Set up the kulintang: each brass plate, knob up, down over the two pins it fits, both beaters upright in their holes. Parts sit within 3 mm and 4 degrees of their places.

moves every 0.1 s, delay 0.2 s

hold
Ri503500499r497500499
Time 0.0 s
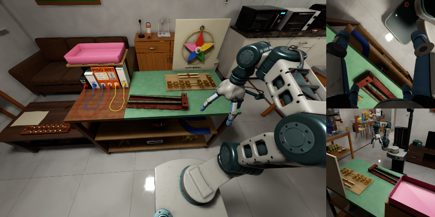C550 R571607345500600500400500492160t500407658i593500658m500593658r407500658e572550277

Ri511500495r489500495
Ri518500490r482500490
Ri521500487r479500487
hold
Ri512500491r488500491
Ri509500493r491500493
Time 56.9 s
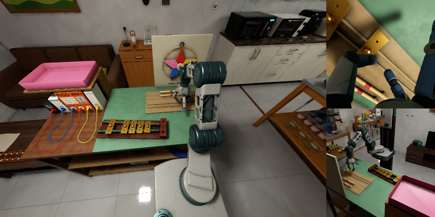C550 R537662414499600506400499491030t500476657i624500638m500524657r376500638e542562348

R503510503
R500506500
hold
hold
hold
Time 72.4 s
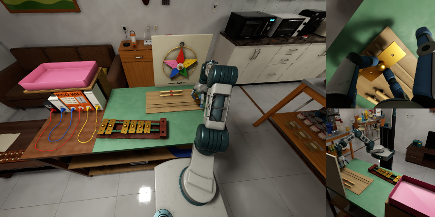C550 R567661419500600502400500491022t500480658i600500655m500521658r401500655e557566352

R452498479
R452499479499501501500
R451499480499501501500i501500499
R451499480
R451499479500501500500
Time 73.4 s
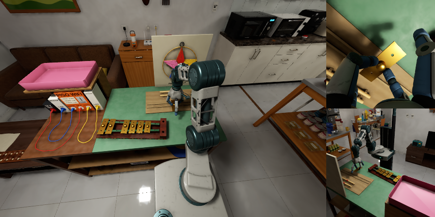C550 R518659398500600502400500494022t500480658i597500656m500521658r403500655e535556338

R452499480500501501500
R452499480500501501500
R451499479
R451499479500501500500
R451499480
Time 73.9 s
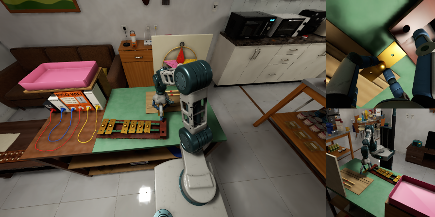C550 R489659386500600502400500496022t500480658i597500656m500521658r403500655e520555332

R452499480499501500500
R452499480
R451499479500501501500
R451498479
R452498480500501500500
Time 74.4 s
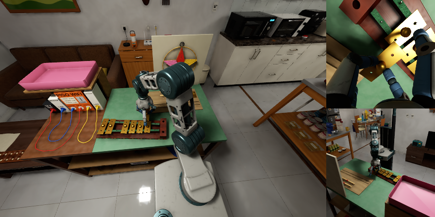C550 R462659375500600501400500499022t500480658i597500656m500521658r403500655e505556329

R452499480500501500500
R452500479
R452499479500501501500
R452499480
R454499481500501501500
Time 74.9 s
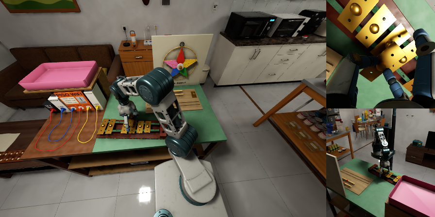C550 R436658364500600501400500501022t500480658i597500656m500521658r403500655e489559326

R459499483500501500500
R470501487
R483506493
R494507498
R499504500
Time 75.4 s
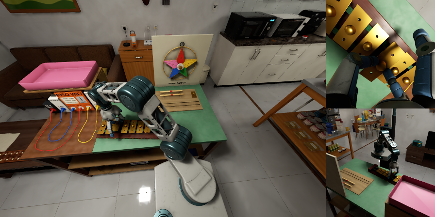C550 R418659356501600501400501502022t500480658i597500656m500521658r403500655e477564323

hold
hold
hold
hold
R503503501499500502500
R504506501498499503500
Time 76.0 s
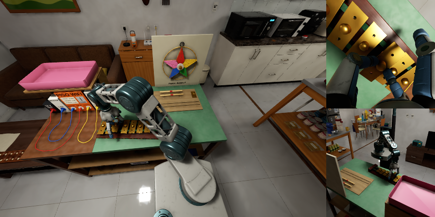C550 R417661356500600501400500502022t500480658i597500656m500521658r403500655e475565323

R504508501
R501509500
R500510499500500501500
R501509500
R501505500
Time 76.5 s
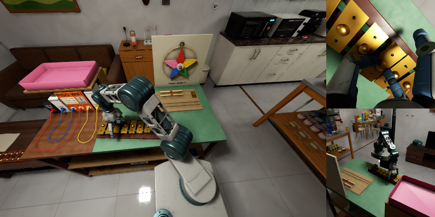C550 R418665356497600500400497501022t500480658i597500656m500521658r403500655e476565325

R500501500
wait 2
R500500500t500511495i503500499m500482491r498500499
Rt500505497i512500494m500490495r489500495
Rt500498499i517500490m500499498r480500488
Rt500496500i518500488m500502499r481500488
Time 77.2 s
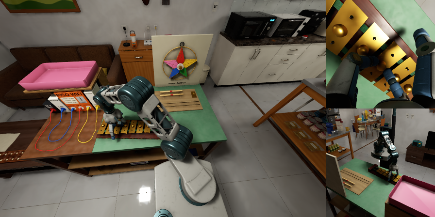C550 R418667356497600500400497501022t500481657i599500655m500521658r402500655e475566326

Rt500496501i515500489m500503500r486500490
Rt500497501i511500491r490500492
R501495500i507500494
R501487500
R506482503
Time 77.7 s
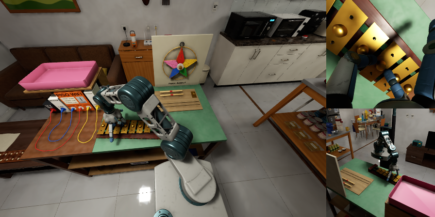C550 R418667356497600500400497501028t500476658i621500640m500523657r378500640e475566326

R515482510r499500499
R528488517
R540495523500499499500
R546500527
R547501528501499500500
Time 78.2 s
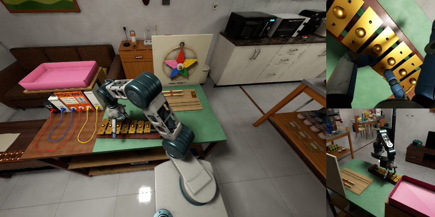C550 R427659361497600500400497501029t500476658i624500638m500524657r376500638e482562326

R547501527
R547501527
R547502528500500499500
R547502528501499499500
R547502527
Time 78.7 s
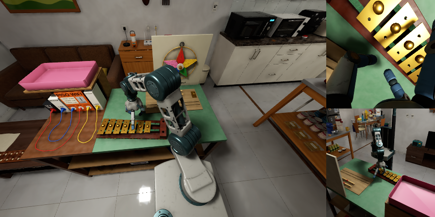C550 R455660377497600501400497499029t500476658i624500638m500524657r376500638e501558332

R547501527
R547501528500500499500
R547501528
R546501527501499499500
R547502527
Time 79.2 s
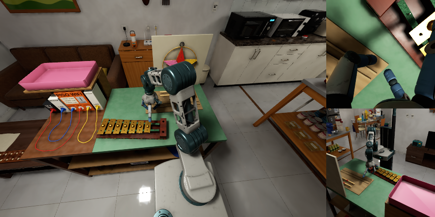C550 R480661392498600501400498498029t500476658i624500638m500524657r376500638e514558339

R547502528
R547501528
R546501527501499500500
R546501527
R547502527
